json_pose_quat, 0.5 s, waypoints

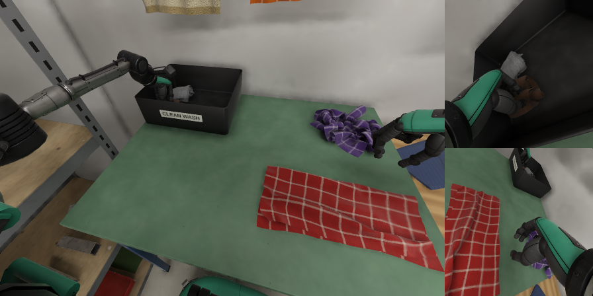R 478 -253 992, 0 0 -100, 48 88 0, 28, tips 15 25 124, 24 69 126, 7 68 125, -10 40 66, -21 39 60. L 644 425 906, -7 0 -100, -99 -9 7, 8, tips 14 -33 125, 21 -56 127, 4 -57 125, -13 -50 122, -28 -51 109. Base. Head 17 41. Camera 128 25 1308, 64 22 -74, 29 -96 -3
{"right": {"position": [0.478, -0.253, 0.992], "rotation": [0.002, 0.246, 0.969, -0.001], "gripper": 0.028, "thumb": [0.015, 0.025, 0.124], "index": [0.024, 0.069, 0.126], "middle": [0.007, 0.068, 0.125], "ring": [-0.010, 0.040, 0.066], "little": [-0.021, 0.039, 0.060]}, "left": {"position": [0.644, 0.425, 0.906], "rotation": [0.025, 0.738, -0.674, -0.025], "gripper": 0.008, "thumb": [0.014, -0.033, 0.125], "index": [0.021, -0.056, 0.127], "middle": [0.004, -0.057, 0.125], "ring": [-0.013, -0.050, 0.122], "little": [-0.028, -0.051, 0.109]}, "base": [0.000, 0.000, 0.000], "head": [0.301, 0.722]}

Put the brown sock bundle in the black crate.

{"right": {"position": [0.478, -0.252, 0.992], "index": [0.024, 0.068, 0.126]}, "left": {"position": [0.645, 0.425, 0.911], "gripper": 0.051, "thumb": [0.015, -0.015, 0.125], "index": [0.021, -0.080, 0.125], "middle": [0.004, -0.079, 0.125], "ring": [-0.013, -0.079, 0.121], "little": [-0.029, -0.080, 0.110]}}
